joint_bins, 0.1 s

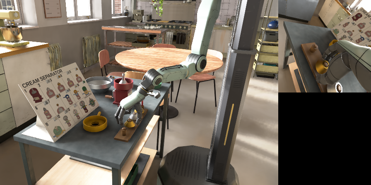R joints -58 4 88 -17 -58 29, 388 427 36, 0 0 -100, 83 55 0, 62, tips 20 15 149, 31 97 150, 8 97 150, -14 48 79. Torso joints 721. Base. Camera 64 1337 599, 27 -88 -38, -95 -30 3

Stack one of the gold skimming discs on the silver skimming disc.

128 128 128 128 128 128 117 128 129 128 128 127 128 128 127 128 128 128 128 128 128 128 128
